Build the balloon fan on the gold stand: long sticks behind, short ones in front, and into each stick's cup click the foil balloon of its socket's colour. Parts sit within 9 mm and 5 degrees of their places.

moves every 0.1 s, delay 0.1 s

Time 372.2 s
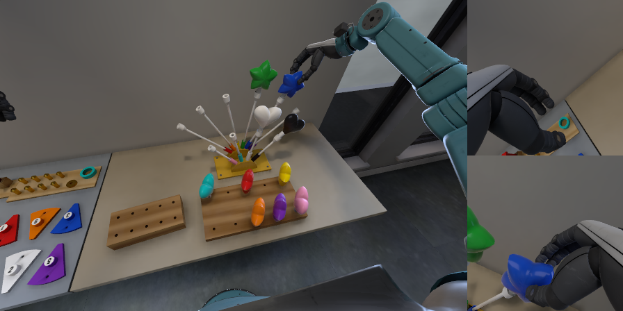C548 R552566396453588493478496597030t515524624i523569625m506569625e596542308 L387551315500600501523500403036t515478625i524428625m506427625e367539233 E487548

hold
R498504500
R499502500t501511497i500495499m500493498
Rt500504500i500498500m500498500
R499502500t500499500i500501500m500501500
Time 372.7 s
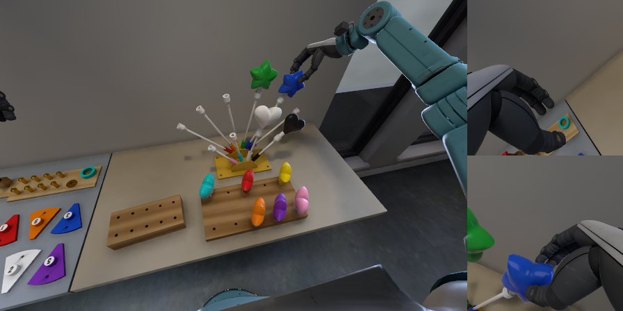C548 R552566396453588492477497597030t515524624i524569625m506569625e596542308 L387551315501600500523500403036t515478625i524428625m506427625e367539232 E487548

Rt500499500i500501500
Rt500499500i500502500m500502500
Rt500498500i500503500m500503500
Rt500494500i500506500m500506500
Rt500492500i500508500m500507500
Rt500495500i500505500
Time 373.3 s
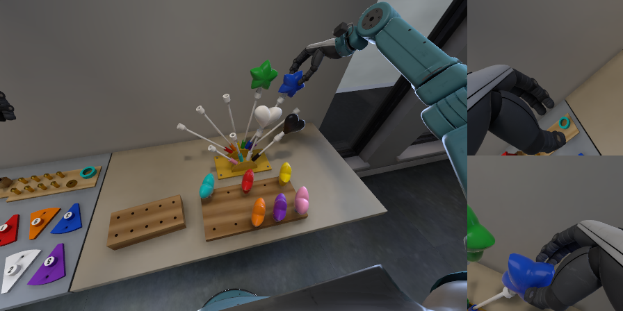C548 R552566396454588492477497597038t515520624i524573625m506573625e596542308 L387551315501600500523500403036t515478625i524428625m506427625e367539232 E487548

hold
R501498500
R505491501
R509483502
R512476501500500499500
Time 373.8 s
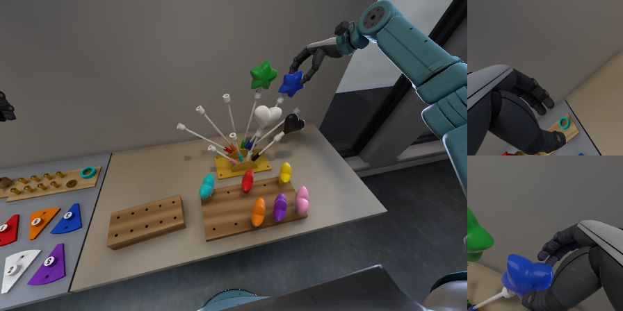C548 R553565396454588492477497597048t515515624i524578625m506578625e596541308 L387551315501600500523500403036t515478625i524428625m506427625e367539232 E487548

R513473497500500498500t501502500e501482499
R511475488501500495500i500499500m500498500
R507480477502501492500t500501500
R500491467503501490500
R493503460503500488500
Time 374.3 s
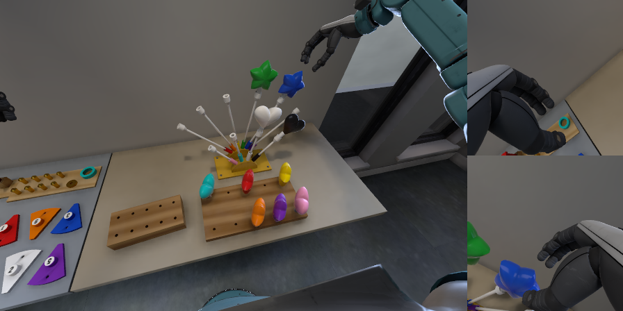C548 R559552391460591494478497597045t515517624i524577625m506577625e600535305 L387552315501600500523500403036t515478625i524428625m506427625e367539232 E487548

R488514456502500487500
R484519455501500486500
R482523455501500486500
R481524457501499487500
R484522462501499489500
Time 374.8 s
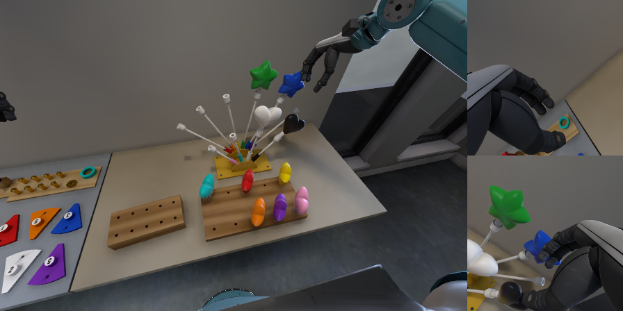C548 R553560369483599499478498598045t515517624i524577625m506577625e613537294 L386552315501600500523500403036t515478625i524428625m506427625e367539232 E487548

R486518469500499491500e504498496
R490514477500500493500e501498499
R493509484500500495500
R496505491
hold
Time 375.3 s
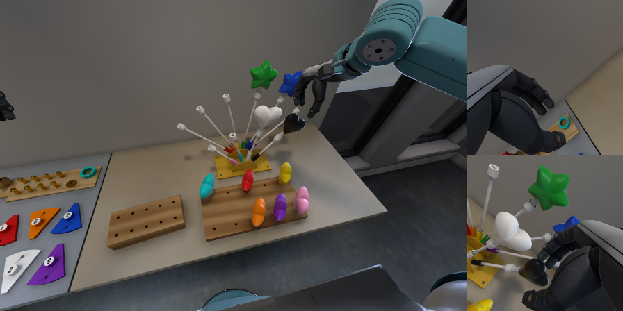C548 R548568353499600501478499597045t515517624i524577625m506577625e615537292 L387551315501600500523500403036t515478625i524428625m506427625e367539232 E487548

hold
hold
B500497500
B499490500
B498479500
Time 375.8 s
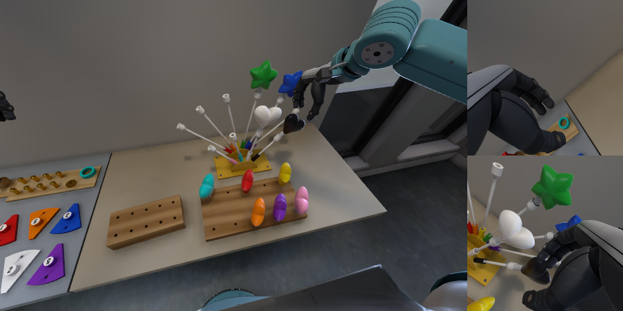C548 R547569352500600500477500597045t515517624i524577625m506577625e615537292 L387551315501600501523500403036t515478625i524428625m506427625e367539232 E487548

R503500501500500500500 B497467500
B496457500
B495449500
B494443501
B494439501
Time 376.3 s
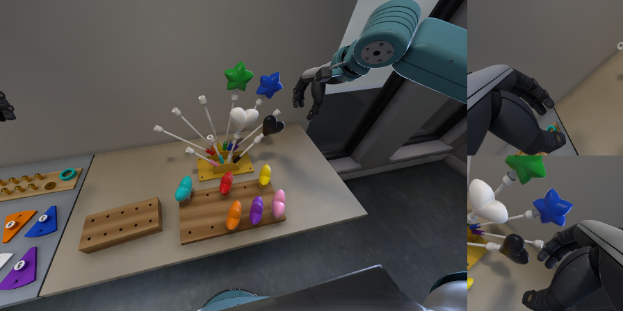C548 R548569353500600500477500597045t515517624i524577625m506577625e612537292 L387551315501600500523500403036t515478625i524428625m506427625e364539232 E487548

B494437500
B494437500
B494438501
B494442501
B494448500
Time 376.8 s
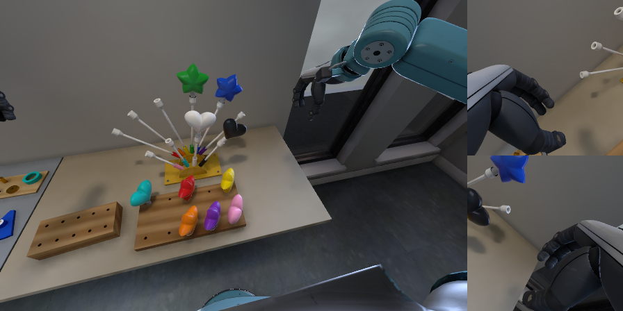C548 R547569353500600500477500597045t515517624i524577625m506577625e611537292 L387551315500600500523500403036t515478625i524428625m506427625e364539232 E487548

B495455500
B497464500
B498474500
B499485500
hold
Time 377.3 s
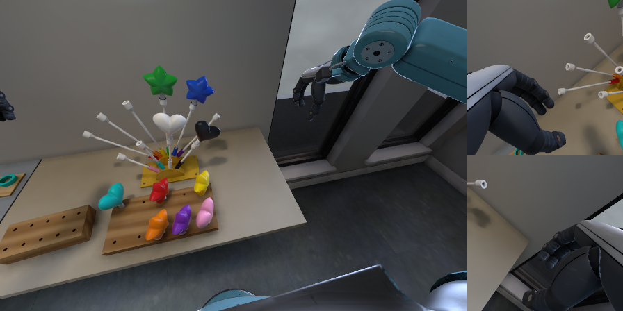C548 R547569353499600500477500597045t515517624i524577625m506577625e613537292 L386551315500600500523500403036t515478625i524428625m506427625e366539232 E487548

hold
hold
hold
hold
hold
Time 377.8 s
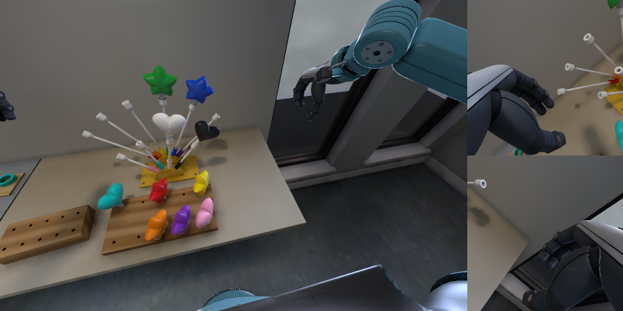C548 R547569353500600500477500597045t515517624i524577625m506577625e615537292 L387551315501600500523500403036t515478625i524428625m506427625e367539232 E487548

hold
hold
hold
R492504495500497500500
R482508490500494500500
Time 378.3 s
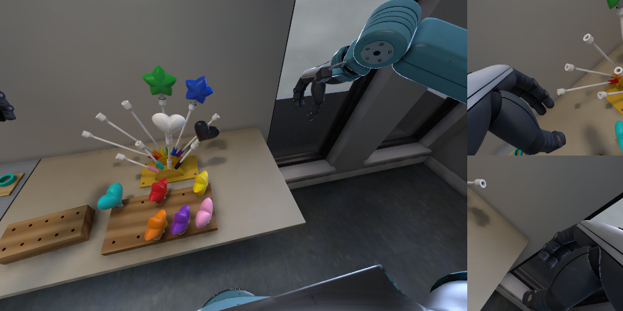C548 R547569352500600500477500597045t515517624i524577625m506577625e615537292 L387551315501600500523500403036t515478625i524428625m506427625e367539232 E487548

R472512485500491500500
R464515481500488500500
R460517478500486500500
R458518477500485500500
R457518477500485500500e481506517
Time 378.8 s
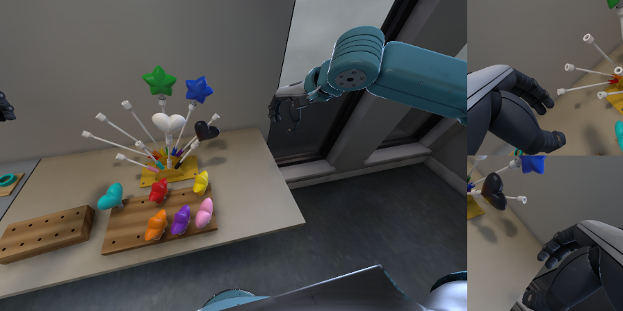C548 R530576343500600500457500590045t515517624i524577625m506577625e610540297 L387551315501600500523500403036t515478625i524428625m506427625e367539232 E487548

R457519476500485500500e479506517
R457518476500485500500
R458518476499486500500
R458519477499486501500
R457518477500485501500
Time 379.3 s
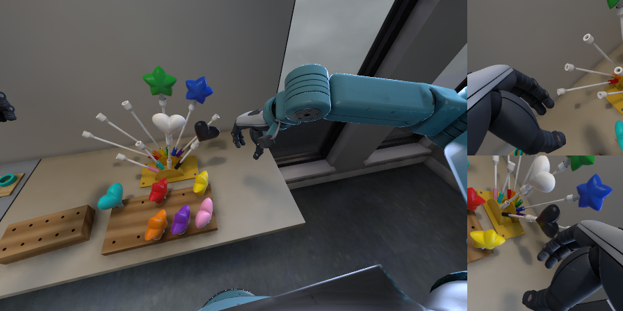C548 R507586330500600500434500575045t515517624i524577625m506577625e597544307 L387552315500600500523500403036t515478625i524428625m506427625e367539232 E487548

R457518477500485500500e466511515
R457518477500485500500e465509514
R458518476500485500500e464511511
R458518476500485501500e463513508
R458519477500486501500e462512506
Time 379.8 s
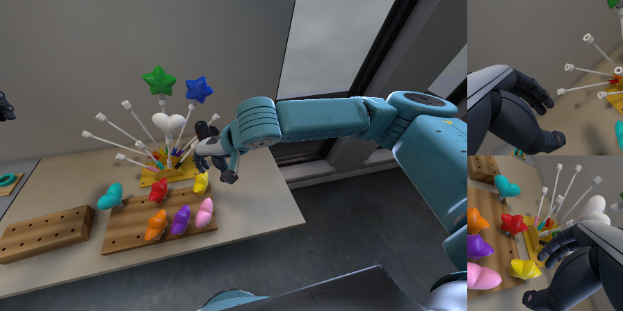C548 R484596317501600500416501554045t515517624i524577625m506577625e579550314 L387551315500600500523500403036t515478625i524428625m506427625e367539232 E487548

R458520477500486500500
R459521478500486500500
R462523479500487501500
R472526484500490501500
R482526490500493501500
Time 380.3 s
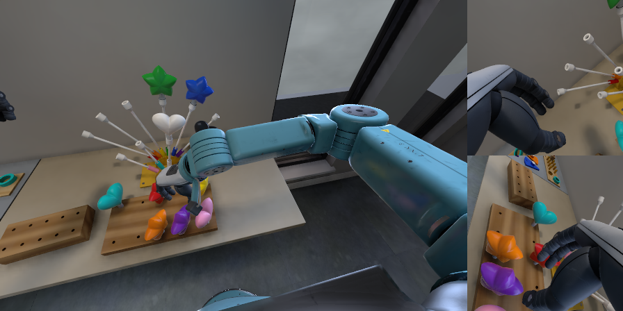C548 R462608305500600500405500531045t515517624i524577625m506577625e558558316 L387551315500600500523500403036t515478625i524428625m506427625e367539232 E487548

R491523495
R497518498
R500510500
hold
hold
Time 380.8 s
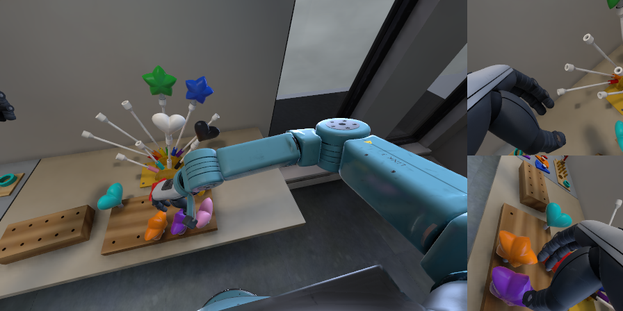C548 R459617303500600500404500527045t515517624i524577625m506577625e553564314 L387551315501600500523500403036t515478625i524428625m506427625e367539232 E487548

hold
R499508499
R499517499500499500500
R499522499e498508497
R500523500
R500521500
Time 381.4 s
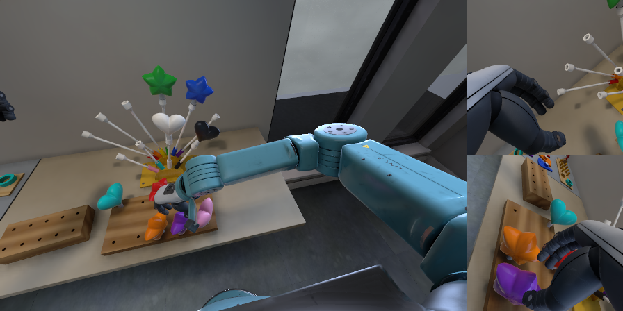C548 R458623303500600500404500526045t515517624i524577625m506577625e553567313 L387551315501600500523500403036t515478625i524428625m506427625e367539232 E487548

R500517500
R500509500
hold
R500500500
Rt500503500i500498500m500497500
Rt500505500i500496500m500495500
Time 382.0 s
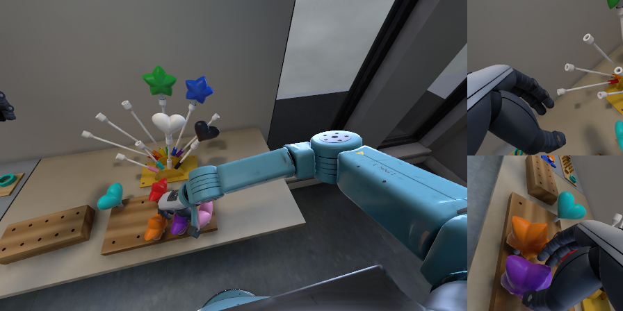C548 R458630303500600500404500526045t515517624i524577625m506577625e553570311 L387551315501600500523500403036t515478625i524428625m506427625e367539232 E487548

Ri500496500m500495500
Rt500505500i500496500m500495500
Rt500504500i500496500m500495500
Rt500504500i500496500m500495500
Rt500499500i500496500m500499500
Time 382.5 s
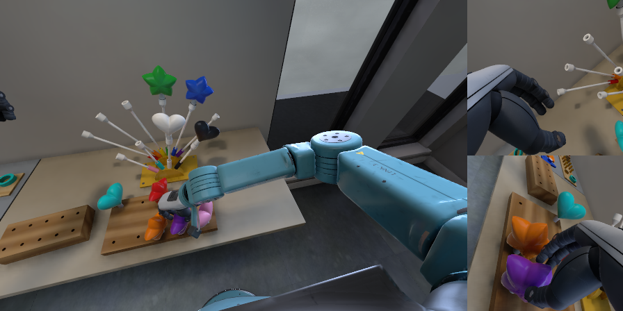C548 R458630303500600500404500526033t515522625i524571625m506570626e553570311 L387551315501600500523500403036t515478625i524428625m506427625e367539232 E487548

Rt500499500i500496501m500501500
Ri500496500
Rt500505499i499500500m500498499
Rt501511498i499498499m500494498
Rt501514497i499497499m500493498
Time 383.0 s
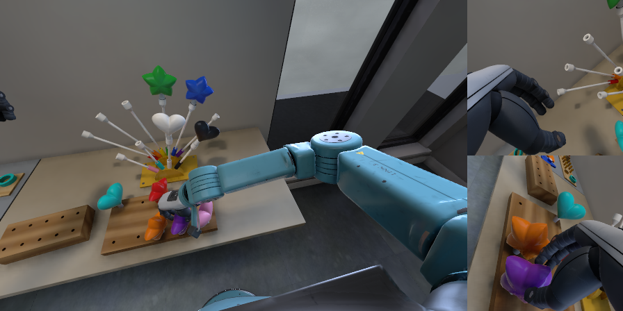C548 R458630303500600500404500526032t515522625i524568626m506569625e553570311 L387551315501600500523500403036t515478625i524428625m506427625e367539232 E487548

R500499500i500495499
R500490500
R500479500
R501471504500501500500
R503467509499502501500
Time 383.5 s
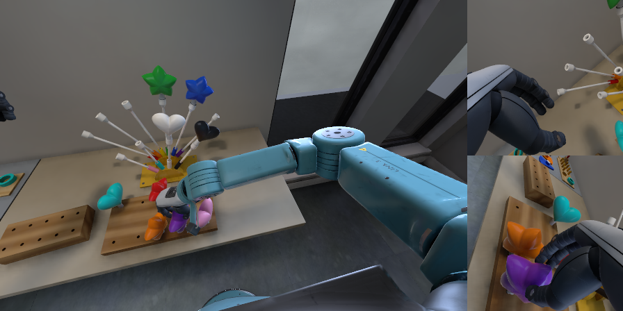C548 R458624303500600500404500527030t515524624i524569625m507569625e553568312 L387551315501600500523500403036t515478625i524428625m506427625e367539232 E487548

R509465519496506504500
R516465529494509506500e528482506
R522467535493511507500e534483504
R524470538493512508500e535487500
R525473539492513508500
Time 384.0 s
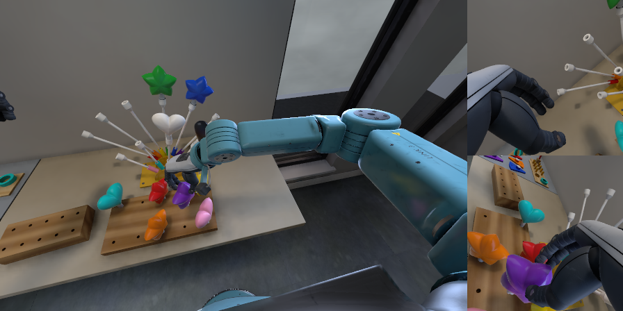C548 R466606317490599492409494541030t515524624i524569625m507569625e564559315 L387551315501600500523500403036t515478625i524428625m506427625e367539232 E487548

R525473539492513508500
R526474539492513508500
R526475540492513508500
R526475540492513508500
R527475540493513508500
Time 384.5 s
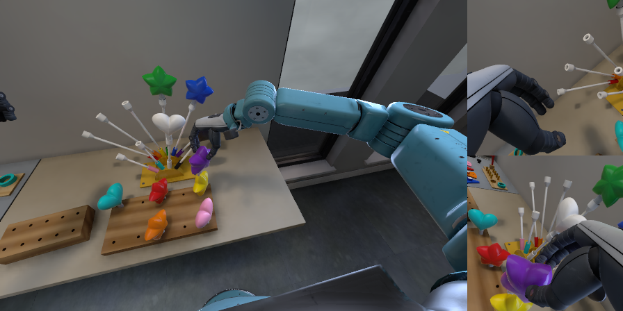C548 R479592338472594482423489563030t515524624i524569625m507569625e580555313 L387552315501600500523500403036t515478625i524428625m506427625e367539232 E487548

R527476540492513508500
R527477539492513508500
R527478540492513508500
R527479541492514508500e508493498
R527483542492514508500e505494499
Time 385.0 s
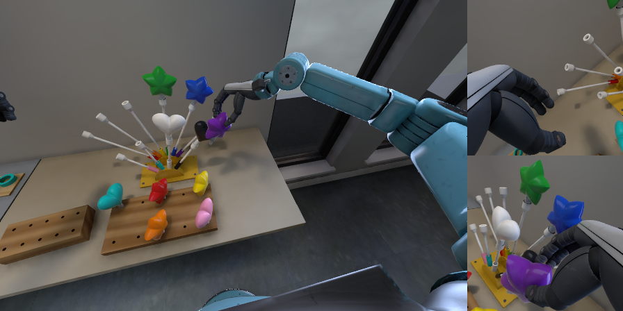C548 R492578359453585477442489581030t515524624i524569625m507569625e588552310 L387552315501600501523500403036t515478625i524428625m506427625e367539232 E487548

R526486543493514508500e500497501
R524492545493514508500t501510498i499494498m499493498e495500502
R522497546493515507500t501511498
R518502542494514506500t501513497i499493498m499492498
R511506535495511505500t501515497
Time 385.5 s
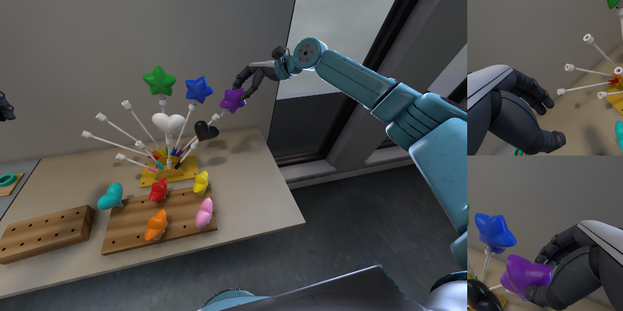C548 R505572383435574481467495594029t515524624i524568625m506568625e587551311 L387551315501600501523500403036t515478625i524428625m506427625e367539232 E487548

R502511524496508504500t501516496i499493498
R495514514498506502500m500492497
R490514506t501513497m500493497
R489511500t500510498i499495499m500494498
R493507499500501500500
